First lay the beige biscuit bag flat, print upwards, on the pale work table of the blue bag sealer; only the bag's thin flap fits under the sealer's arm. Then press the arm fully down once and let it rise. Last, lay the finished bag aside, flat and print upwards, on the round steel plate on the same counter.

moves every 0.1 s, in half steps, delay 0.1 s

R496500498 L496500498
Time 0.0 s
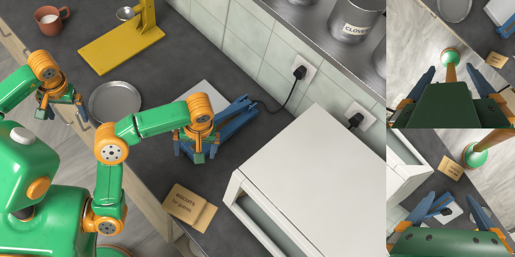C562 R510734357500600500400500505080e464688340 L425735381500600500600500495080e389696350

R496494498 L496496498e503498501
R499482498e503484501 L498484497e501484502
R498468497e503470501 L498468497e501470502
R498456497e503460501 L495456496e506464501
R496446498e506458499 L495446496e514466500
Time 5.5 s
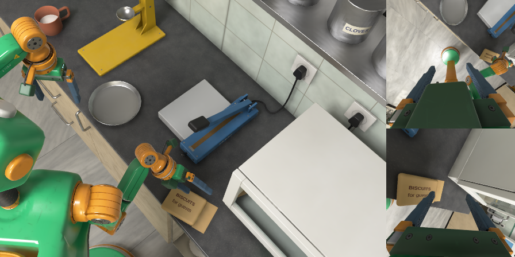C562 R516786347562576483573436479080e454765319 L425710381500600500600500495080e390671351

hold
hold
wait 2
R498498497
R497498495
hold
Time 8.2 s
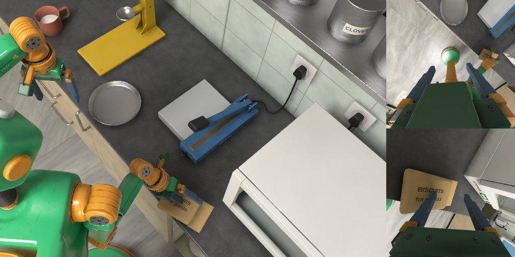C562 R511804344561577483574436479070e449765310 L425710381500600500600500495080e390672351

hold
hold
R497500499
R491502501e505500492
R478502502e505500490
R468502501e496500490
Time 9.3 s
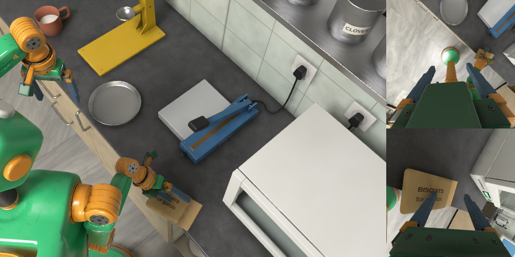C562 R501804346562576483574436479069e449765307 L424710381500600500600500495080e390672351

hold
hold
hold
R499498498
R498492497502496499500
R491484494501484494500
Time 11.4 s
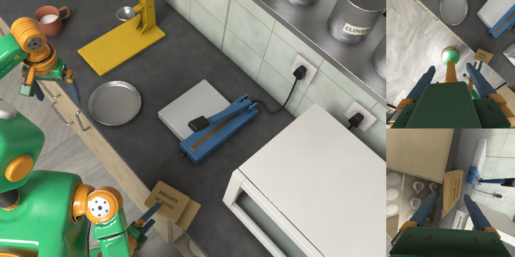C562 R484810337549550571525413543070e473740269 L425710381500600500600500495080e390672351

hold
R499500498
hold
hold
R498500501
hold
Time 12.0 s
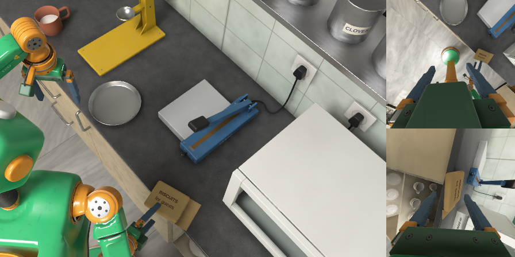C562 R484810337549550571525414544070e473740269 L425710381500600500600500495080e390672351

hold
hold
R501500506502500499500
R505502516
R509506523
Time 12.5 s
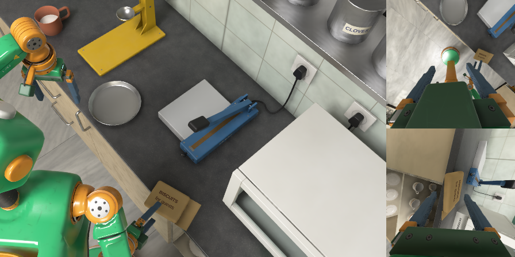C562 R485810339549550572525413543070e473741270 L425710381500600500600500495080e390672351

R512510528e511516514
R513514529500498500500
R513514525
R509504518
R505494511
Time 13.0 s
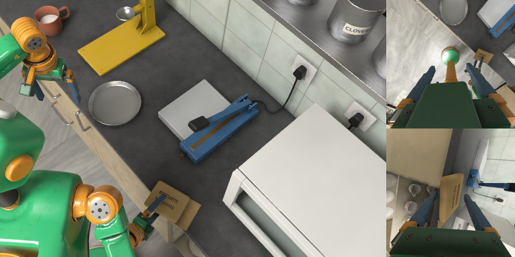C562 R489813346549550572524413543070e475745274 L425710381500600500600500495080e390672351

R502490503
R499490498
hold
hold
R497498499
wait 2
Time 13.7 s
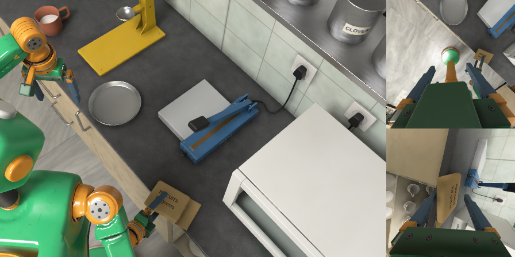C562 R489811347549550572525413543070e476744273 L425710381500600500600500495080e390672351

R500494500500500500460
R501488502499500498460
R499482503499500498460
R499480503502500499479
R499482503
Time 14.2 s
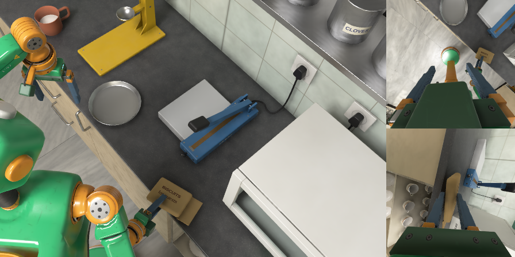C562 R490808347549550572524413544026e476742272 L425710381500600500600500495080e390672351

R499486503
R501492502
R500494500
R499486498
R497476499500500500493
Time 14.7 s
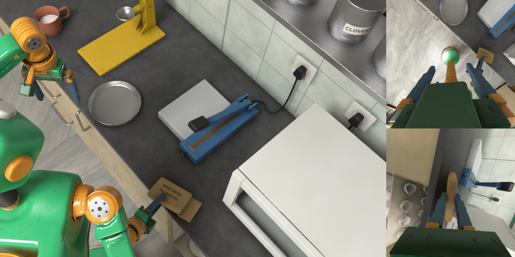C562 R490805348549549572524413543021e477740271 L425710381500600500600500495080e390672351

R496470498
R497472499
R498482501
R499494498
hold
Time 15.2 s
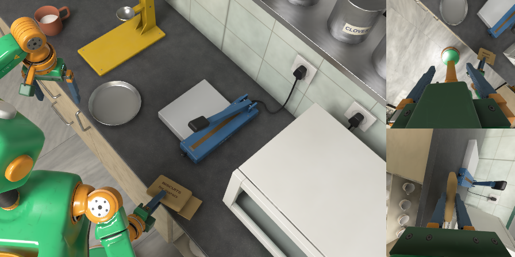C562 R490799348549550572524413544021e478737269 L425710381500600500600500495080e390672351

hold
hold
hold
R500494514500502500500
R504490533500504500500
R507482557500506500500
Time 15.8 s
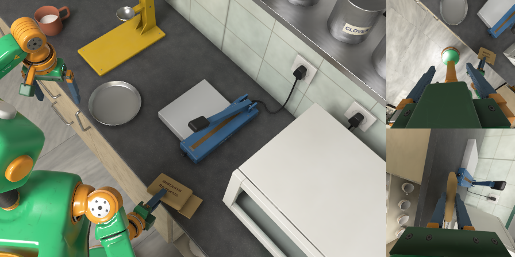C562 R491798352550550571525413543021e477740271 L425710381500600500600500495080e390672351

R511474578502508499500
R512470591502510499504
R513470593500510500500
R512470596500510500500
R512472596502510499500
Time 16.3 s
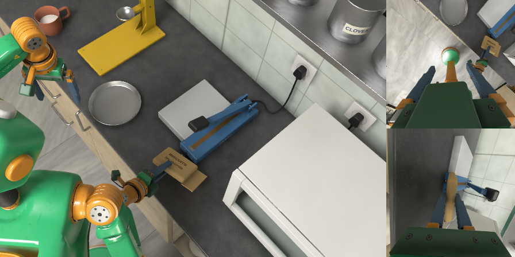C562 R494791376557551565530414541021e475757289 L425710381500600500600500495080e390672351

R512478596502510499500
R515484597502510499500
R513490598502512499500
R513496598500512500500
R513500598500510500500
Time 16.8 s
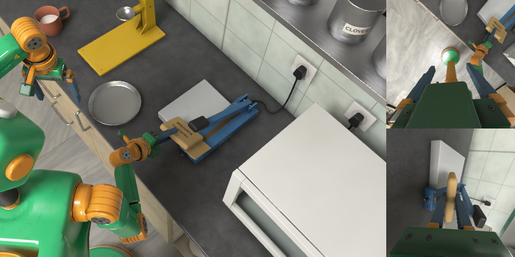C562 R498789404564551557534414538021e469765320 L425710381500600500600500495080e390671350

R515500597503510501500
R519500587503508501500
R524502572500506500500
R535504553
R544506534503500501500
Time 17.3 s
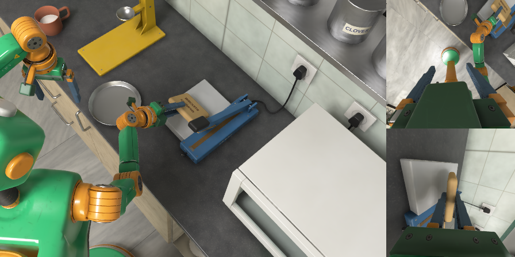C562 R504790427569551552537414536021e466756344 L425710381500600500600500495080e390671350

R549506522
R547506515
R536504508500500500500
R523502502
R511500498
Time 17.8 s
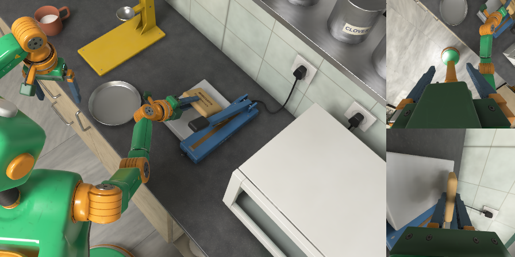C562 R515792432568551552538414535021e470751350 L425710381500600500600500495080e389671350

hold
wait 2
R498498497
R497500495
R496506493
R495510489
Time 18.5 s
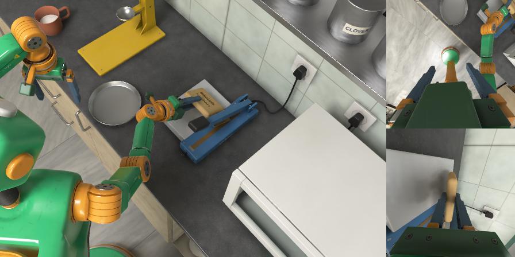C562 R516793432568551552538414535021e470751350 L425710381500600500600500495080e390671350

R494510487
R495506489
R499502494
R498498497500502500500
R498498497
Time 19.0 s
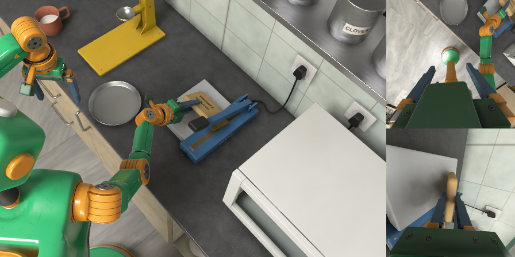C562 R516795430569551552538414535021e470752349 L425710381500600500600500495080e390671350

hold
hold
R498496497
hold
R497494495
hold
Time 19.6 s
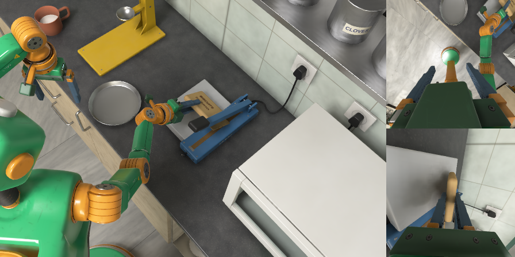C562 R515795430569551551538414534021e470752349 L425710381500600500600500495080e389671350

R499496494
hold
hold
R496498498500500500525
R495502496498500504500
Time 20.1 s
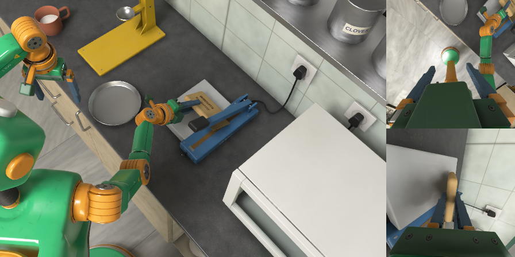C562 R515795430569551551538414534025e470752349 L425710381500600500600500495080e389671350

R493508493490500511500
R492514491484498517500
R488516489486498518500
R483512484488500515500
R477506481e485508495
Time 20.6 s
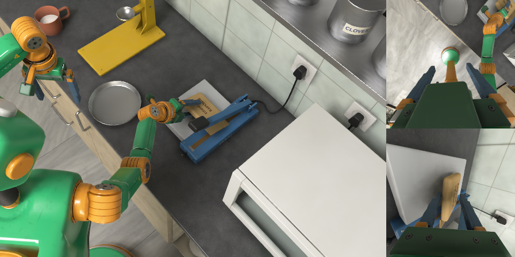C562 R513799428561566545549425544046e470751350 L425710381500600500600500495080e390671350

R475502478e477518486
R480500479500500500500e482514486
R485500483e492508491
Re496502498
hold
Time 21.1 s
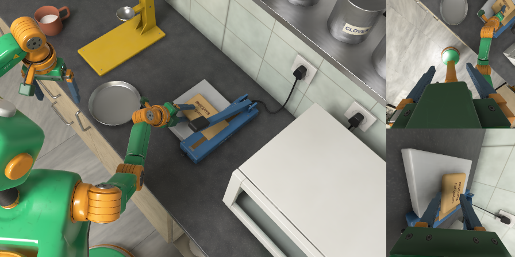C562 R509799424560566545549425545046e467755346 L425710381500600500600500495080e389671350

hold
hold
hold
hold
R496498498
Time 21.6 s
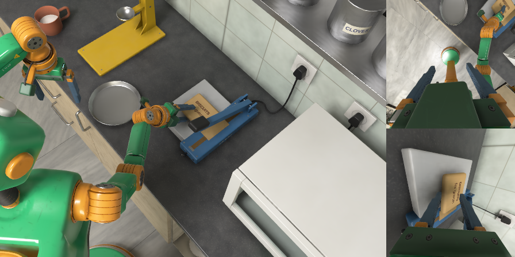C562 R509799424560566545549425545046e467755346 L425710381500600500600500495080e389671350

hold
hold
hold
R491484496
R485464495500502500500
R485440491501506497500
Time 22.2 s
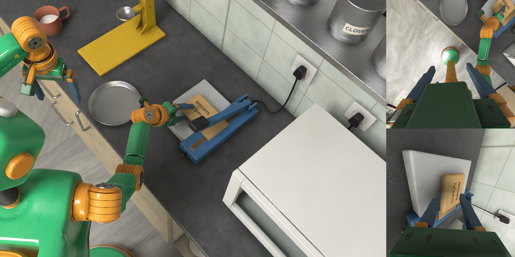C562 R507796424560567544550426545046e466755346 L425710381500600500600500495080e389671350

R487416482505514492500
R500404469508524490500
R511398458510532486500
R518396453511536484500e494488518
R521398450511538484500e500484523
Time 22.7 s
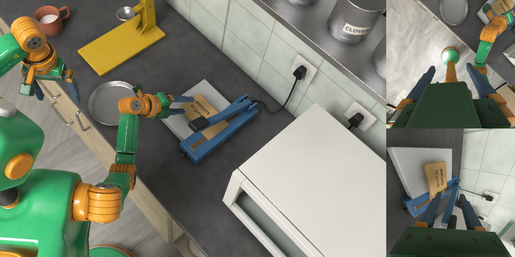C562 R508771415574558534551418528046e462754347 L425710381500600500600500495080e389671350

R526410446509536485500
R529426444508530486500
R534454444505520490500
R537480446503512493500
R532494457
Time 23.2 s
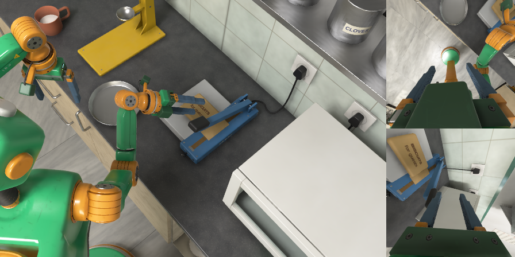C562 R517755402585549520547413511046e464754347 L425710381500600500600500495080e390671350

R523500469
R511502484
hold
hold
R496498498
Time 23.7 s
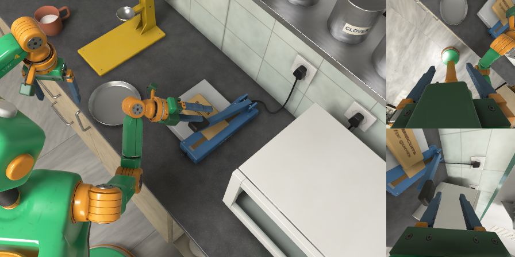C562 R521755398586548519547412511046e466756345 L425710381500600500600500495080e390671350

R495500496
R493510493
R489522490
R483536484
R477550481
